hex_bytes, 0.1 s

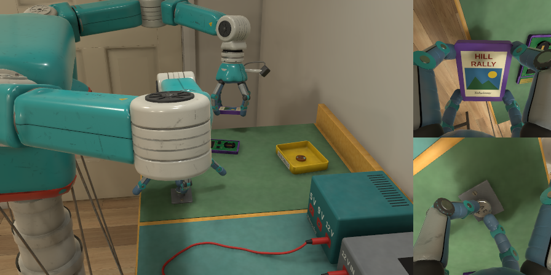R -59 500 726, 0 100 0, -36 0 93, 12, tips 0 -14 121, 95 0 110, 0 12 121, -94 0 111. L 61 470 1047, -3 98 -21, 61 -15 -78, 80, tips 0 48 123, 43 0 123, 0 -45 123, -46 0 123. Base. Camera 1329, -1 47 88, 100 1 0

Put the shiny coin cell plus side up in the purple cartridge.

800800800800800800FFF80080D8017EE8008048007E47F482C8008288008008008008008007C3800800800800800800800800800800800800800800800
